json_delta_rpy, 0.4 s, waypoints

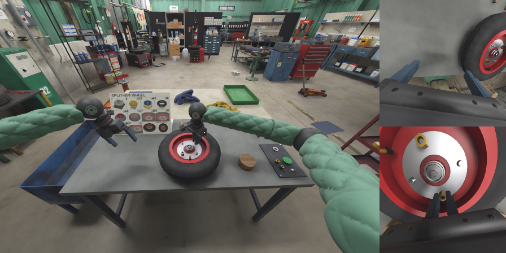R 671 -63 885, 0 0 -100, 78 63 0, 16. L 603 303 968, 0 -34 -94, -6 -94 34, 110. Base. Camera 148 -1 1427, 77 -4 -63, -5 -100 0

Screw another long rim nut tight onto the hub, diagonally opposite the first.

{"right": {"position": {"x": 1.0, "y": -0.6, "z": 1.5}, "rotation": {"roll": -0.1, "pitch": 0.0, "yaw": -38.8}, "grip": 0.25}, "left": {"position": {"x": 0.0, "y": -0.1, "z": 0.0}, "rotation": {"roll": 0.1, "pitch": 0.0, "yaw": 0.0}}}
